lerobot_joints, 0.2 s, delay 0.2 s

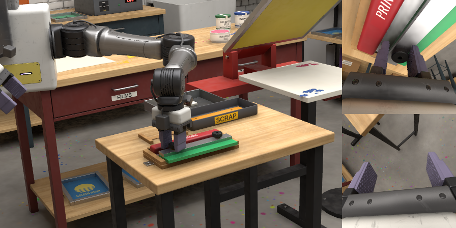R joints 78 20 -62 104 -93 76 2, 492 57 198, 5 63 -77, 98 -19 -9, 94. L joints 83 60 -84 81 -94 89 152, 569 460 49, 0 1 -100, 74 67 0, 35. Torso joints 259. Camera 1976 240 608, -94 15 -32, 17 98 -6
{"right_j1.pos": 77.7, "right_j2.pos": 20.1, "right_j3.pos": -62.0, "right_j4.pos": 103.6, "right_j5.pos": -92.6, "right_j6.pos": 76.1, "right_j7.pos": 2.4, "right_grip.pos": 100, "left_j1.pos": 82.5, "left_j2.pos": 59.9, "left_j3.pos": -84.3, "left_j4.pos": 80.5, "left_j5.pos": -93.9, "left_j6.pos": 88.8, "left_j7.pos": 152.5, "left_grip.pos": 38, "t1.pos": 259.4}

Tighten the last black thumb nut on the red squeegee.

{"right_j1.pos": 77.7, "right_j2.pos": 20.1, "right_j3.pos": -62.0, "right_j4.pos": 103.6, "right_j5.pos": -92.6, "right_j6.pos": 76.1, "right_j7.pos": 2.5, "right_grip.pos": 100, "left_j1.pos": 82.5, "left_j2.pos": 60.0, "left_j3.pos": -84.3, "left_j4.pos": 80.6, "left_j5.pos": -93.9, "left_j6.pos": 88.8, "left_j7.pos": 152.7, "left_grip.pos": 16, "t1.pos": 259.4}
